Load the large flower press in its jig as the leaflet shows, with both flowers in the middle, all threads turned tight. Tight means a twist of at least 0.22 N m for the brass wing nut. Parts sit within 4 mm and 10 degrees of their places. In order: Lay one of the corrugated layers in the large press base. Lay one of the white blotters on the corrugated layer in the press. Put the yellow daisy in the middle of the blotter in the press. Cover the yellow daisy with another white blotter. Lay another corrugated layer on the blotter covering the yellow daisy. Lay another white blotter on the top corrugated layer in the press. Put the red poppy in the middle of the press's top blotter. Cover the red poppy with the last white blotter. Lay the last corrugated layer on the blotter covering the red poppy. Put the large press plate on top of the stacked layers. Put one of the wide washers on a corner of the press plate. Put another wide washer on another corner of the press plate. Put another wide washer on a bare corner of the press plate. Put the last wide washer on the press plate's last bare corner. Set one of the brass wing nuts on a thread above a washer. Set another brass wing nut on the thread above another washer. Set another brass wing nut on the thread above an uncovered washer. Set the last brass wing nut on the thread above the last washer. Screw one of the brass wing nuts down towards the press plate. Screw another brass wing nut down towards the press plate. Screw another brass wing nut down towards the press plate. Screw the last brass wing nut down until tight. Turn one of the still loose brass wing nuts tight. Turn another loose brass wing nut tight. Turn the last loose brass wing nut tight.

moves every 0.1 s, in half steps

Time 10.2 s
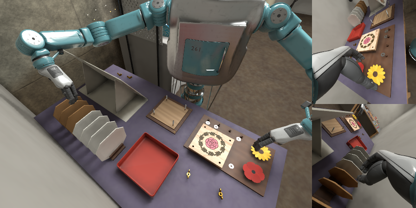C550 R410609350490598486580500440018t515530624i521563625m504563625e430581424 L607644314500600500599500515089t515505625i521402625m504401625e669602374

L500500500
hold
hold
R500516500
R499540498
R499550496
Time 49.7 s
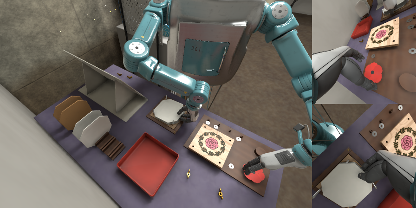C550 R526656361440569541556572460002t515538624i521555626m504554626e478580375 L592648293500600500599500515089t515505624i521401625m504401625e646604357

hold
Rt501503500i499497499m500498499
Rt500499500i500499500m500499500
Ri500501500m500501500
Rt500498500i500501500m500501500
Rt500498500i500502500m500502500
Rt500497500i500502500m500503500
Rt500492500i500508499m500509499
Rt500494500i500507499
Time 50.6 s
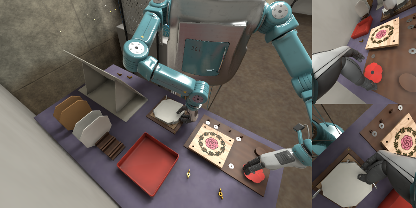C550 R525656361440569541557572460011t515533624i522559626m504558626e477580375 L592648293500600500599500515089t515505624i521401625m504401625e646604357

Rt500497500
hold
Rm501503501
Ri499501501
R505502496
R513502489m500503501
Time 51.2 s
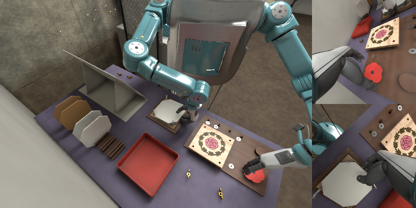C550 R526656360441569540557572460017t515530624i521562625m505562625e478580375 L592648293500600500599500515089t515505624i521401625m504401625e646604357

R520494485i500502500
R522480484m500501500
R510456486499500498500m500499500
R491430486499500496500i501500500e481456500
R458424487499500492500i500499500e447450513
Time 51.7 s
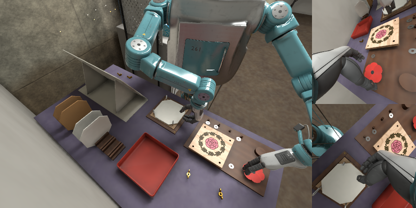C550 R529647356441570540558571459019t515530624i521564625m504564626e479575374 L592648293500600500599500515089t515505624i521401625m504401625e646604357

R424440485498500486500i500499500e415462530
R402456484496500482500e399476546
R393462482496498482500e404482553
R393462482496498482500e412484558
R395462482497500484500
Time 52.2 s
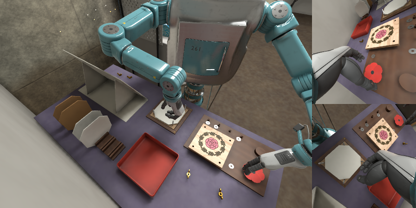C550 R507635352451579537567561458019t515530624i521563625m504564626e455568386 L592649293500600500599500515089t515505624i521401625m504401625e646604358

R395462482497500484500
R393464482496500482500
R392466485494500483500
R393466487493500485500
R392468491493498485500e463490554
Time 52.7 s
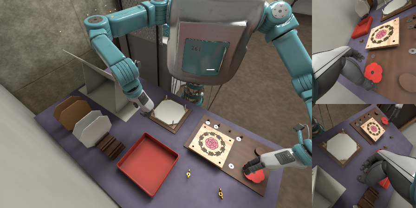C550 R476625347466588533577546455019t515530624i521563625m504564626e439567403 L592648293500600500599500515089t515505624i521401625m504401625e646604358

R391470496489500487500
R391472502487500487500
R391476506486500488500
R390478511482502489500
R389480515480502490500
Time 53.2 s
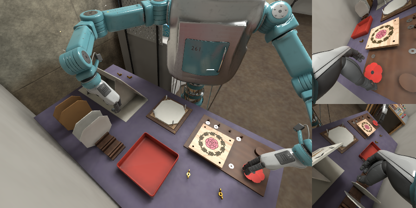C550 R447618348478595521581530450019t515530624i521563625m504564626e431566417 L592648293500600500599500515089t515505624i521401625m504401625e646604358

R391484521478502490500e481498557
R392486525477504493500e483496552
R390486525475504494500
R391488527475504494500
R393494527475504494500
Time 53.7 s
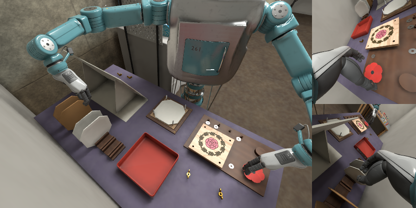C550 R417614353486599500581511443019t515530624i521563625m504564626e427567430 L592648293500600500599500515089t515505624i521401625m504401625e646604358

R399504525477502493500
R420520518482502495500
R454538507489502499500
R481538500
R496520499
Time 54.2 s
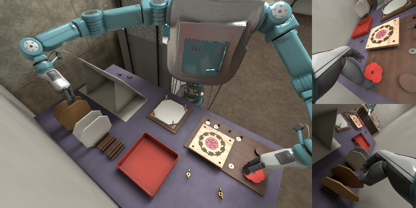C550 R400620357490599486580499440019t515530624i521563625m504564626e428570429 L592648293500600500599500515089t515505624i521401625m504401625e646604357

hold
hold
hold
hold
R497518497
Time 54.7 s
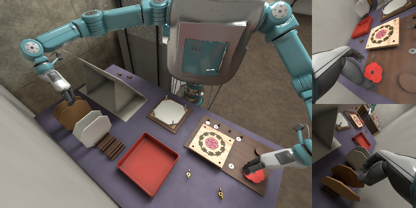C550 R400620357490598486580500440019t515530624i521563625m504564626e428571429 L592648293500600500599500515089t515505624i521401625m504401625e646604358

R496536495
R496542493
R496536493
R499522496498500501500
hold
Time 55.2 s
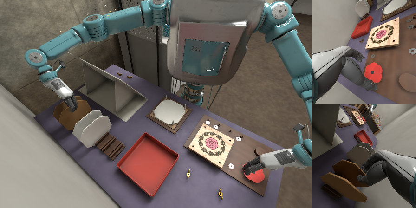C550 R399629355490598486580500440019t515530624i521563625m504564626e429574426 L592648293500600500599500515089t515505624i521401625m504401625e646604358

hold
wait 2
Rt500503501i500495500m500494500
hold
Rt500504501i500494500m500494500
Rt500506500i500494500m500494500
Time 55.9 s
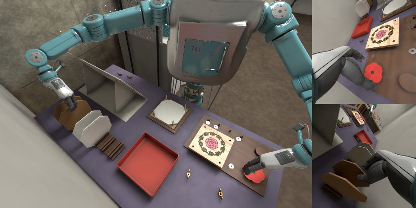C550 R399629355490598485580500440011t515532625i521558626m504558626e429574426 L592648293500600500599500515089t515505624i521401625m504401625e646604358

Rt500506500i500494500m500494500
Rt500507499i500494499m500494499
Rt500506499
Rt500505498m500498499
Rt501509497i500495498m500498498
Rm500497498
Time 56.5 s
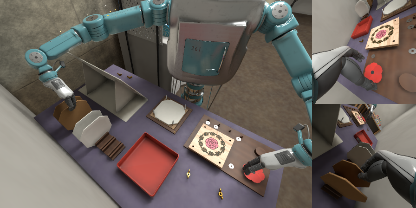C550 R399629355490598485580500440000t515538625i521553626m504553626e429574426 L592648293500600500599500515089t515505624i521401625m504401625e646604358

Rt501509497i499494498
hold
hold
R500472500
R500442500e497470503
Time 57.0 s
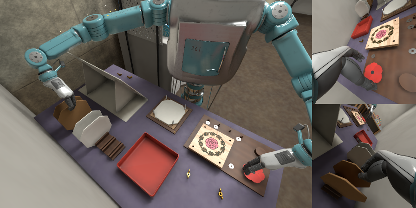C550 R399627355490598486580500440000t515538624i521553626m504553625e428573426 L592649293500600500599500515089t515505624i521401625m504401625e646604358

R500414500e497460503
R500396500
R499390498
R503388497
R520396491504496505500
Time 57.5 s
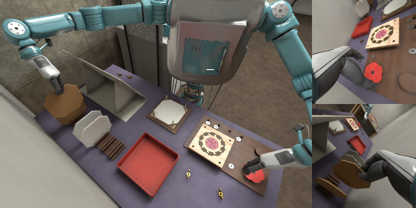C550 R399600355490598485580500440000t515538624i521553626m504553625e429563425 L592649293500600500599500515089t515505624i521401625m504401625e646604358

R542406482506492513500
R571434466507488521500
R593462457509486527500e502478499
R603478454510484530500e506478485
R606482452510484530500e512480467
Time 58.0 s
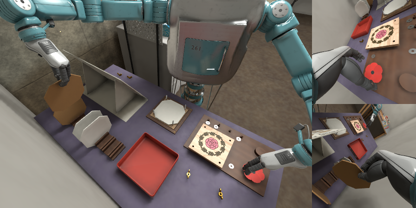C550 R418584346471595490584521450000t515538624i521553626m504553625e430555423 L592648293500600500599500515089t515505624i521401625m504401625e646604358

R608486456512486530500e520478460
R610490462511486528500e524476450
R613498471511490526500e526478456
R614508482512492523500
R612516495511496520500
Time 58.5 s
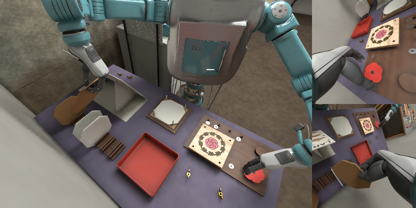C550 R447582338448585496580547463000t515538624i521553626m504553625e436549411 L592648293500600500599500515089t515505624i521401625m504401625e646604358

R612524507509500516500
R606534520511506513500
R602540528509508510500e525494467
R597546533507510508500e524492471
R595546538506512506500e524500469
